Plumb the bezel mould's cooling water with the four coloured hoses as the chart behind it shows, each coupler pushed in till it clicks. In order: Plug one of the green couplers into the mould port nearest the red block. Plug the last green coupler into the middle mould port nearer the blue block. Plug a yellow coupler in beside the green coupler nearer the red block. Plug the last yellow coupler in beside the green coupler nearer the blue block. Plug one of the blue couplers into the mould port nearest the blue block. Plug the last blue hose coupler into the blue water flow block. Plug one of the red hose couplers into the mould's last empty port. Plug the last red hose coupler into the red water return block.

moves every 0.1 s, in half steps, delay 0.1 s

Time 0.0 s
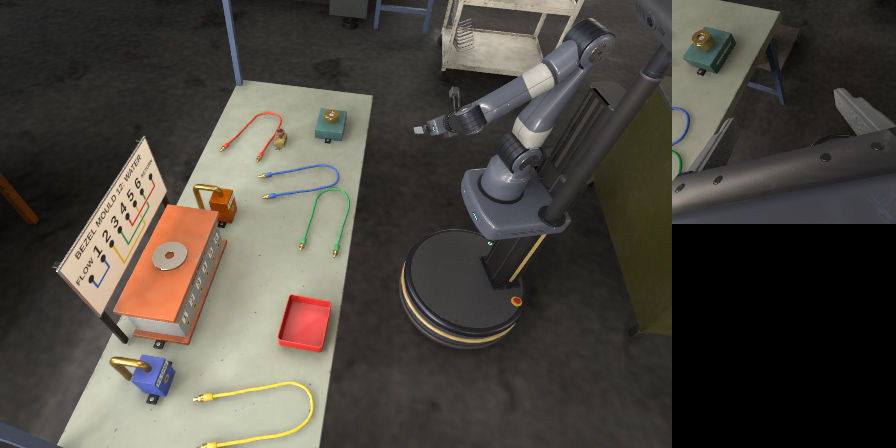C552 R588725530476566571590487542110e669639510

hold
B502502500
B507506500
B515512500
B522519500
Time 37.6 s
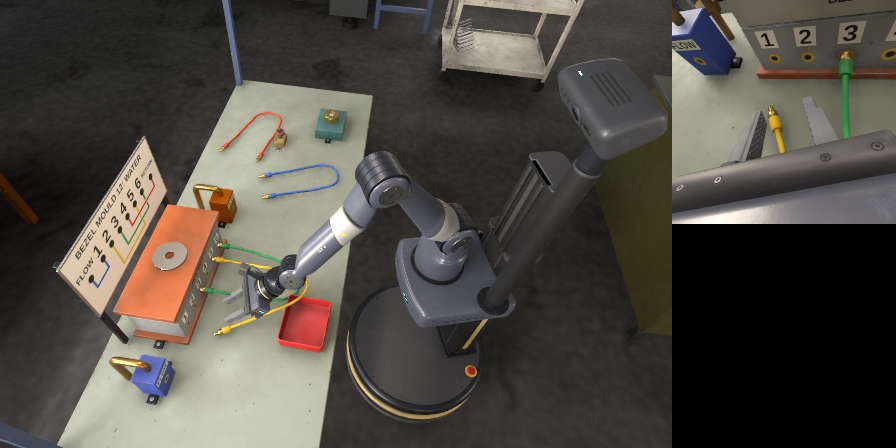C552 R438768371424562480475500597045e530664403

R502508491
hold
hold
hold
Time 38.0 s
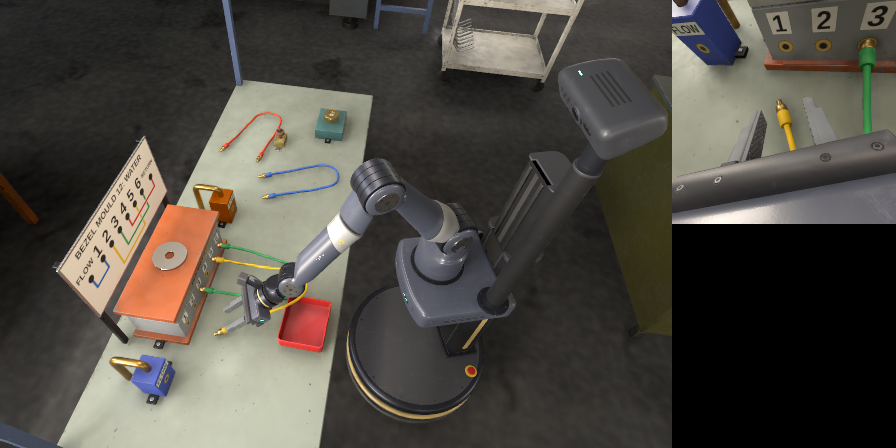C552 R438769370424562479474500597045e529665402

hold
hold
R500498503
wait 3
R497510495500502497487
R494524489501502496500
R492532488501502496500
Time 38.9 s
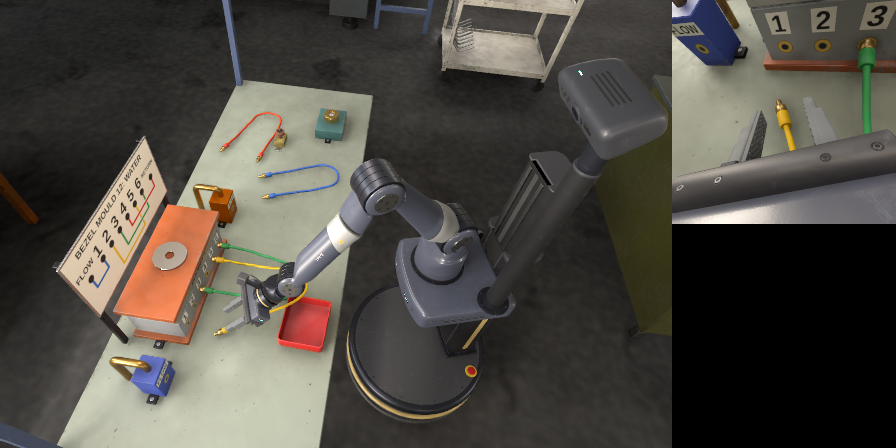C552 R437771369425563480475501597039e528667401

R494532492500502497500
R494528495
R496522499
R497510500
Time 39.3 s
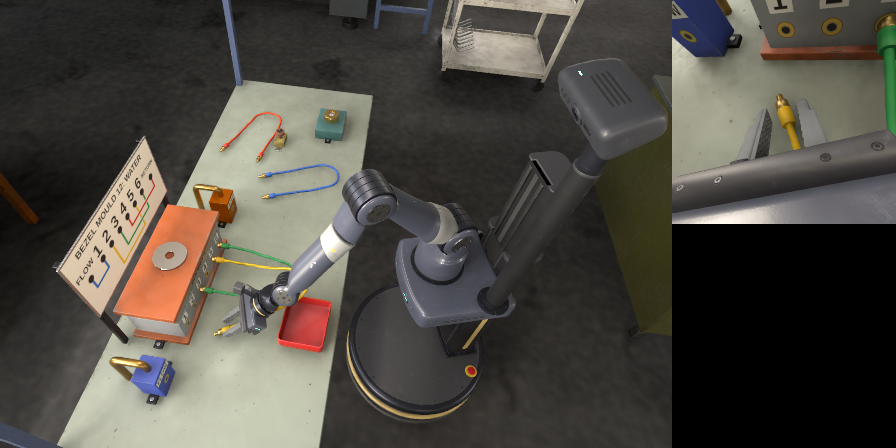C552 R435778367426564481476501597032e524671399

hold
R502498501
R503498503500500500468
hold
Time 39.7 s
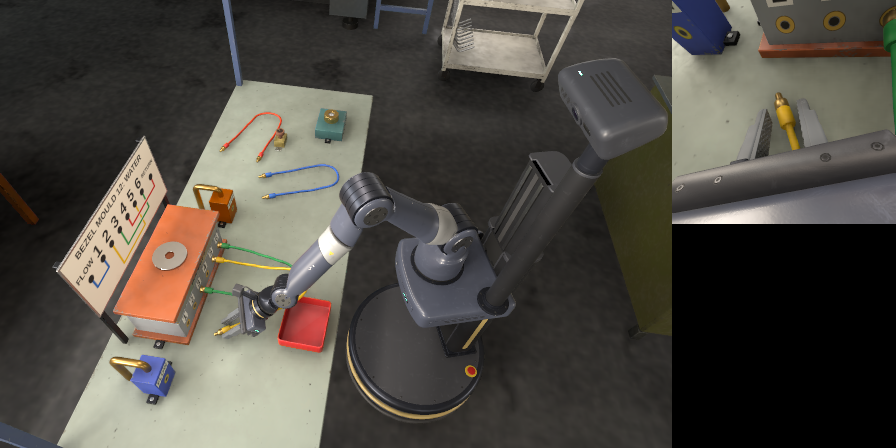C552 R435779367426564481476501597032e524672399

hold
hold
hold
hold
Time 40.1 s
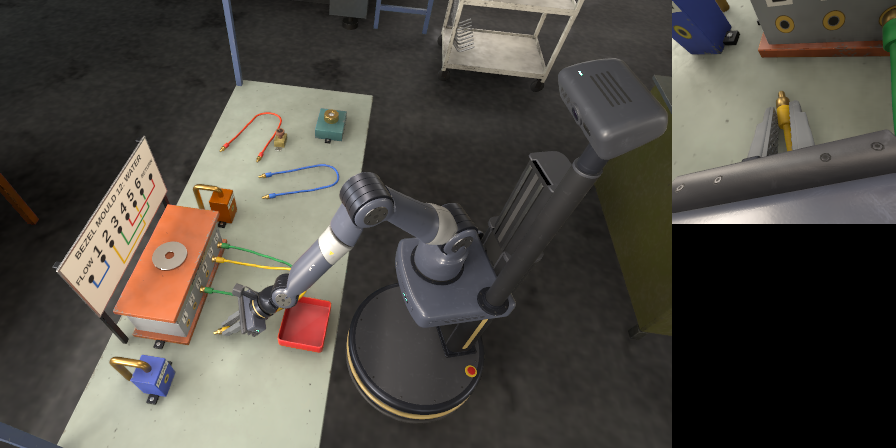C552 R435779368426564481476501597015e524672399

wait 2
R500478506499502502500
R498458511498506506500
R496454517498516511500
R492464522497526516500
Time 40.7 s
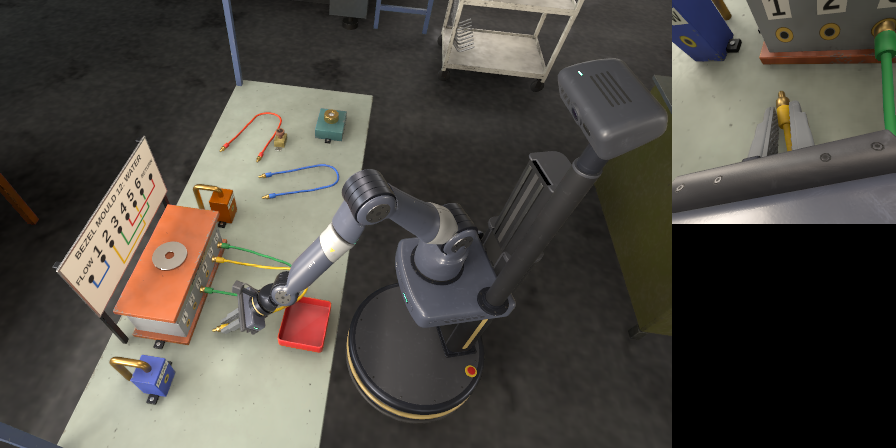C552 R435773369423562483479501598015e527668400

R486478528497532519500
R481488534500532518500
R481496534501532517500
R480500533501528514500
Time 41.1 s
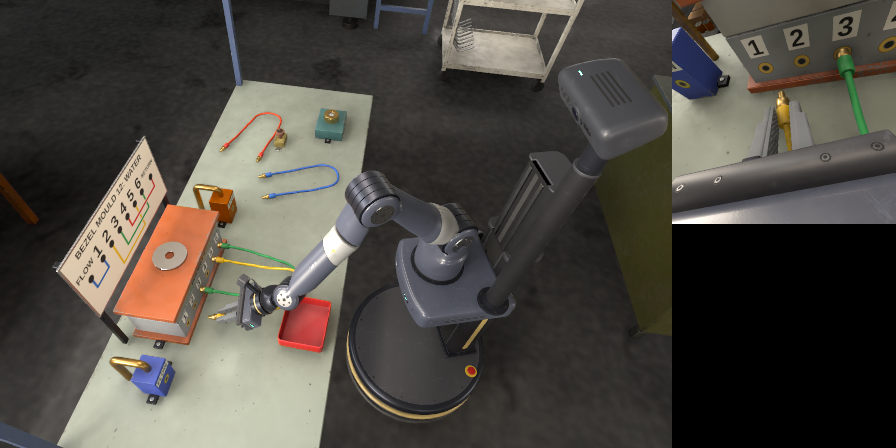C552 R431769375414551501502501600015e526671396

R472502526502518510500
R470502519502508504500
R481500513
R493498505
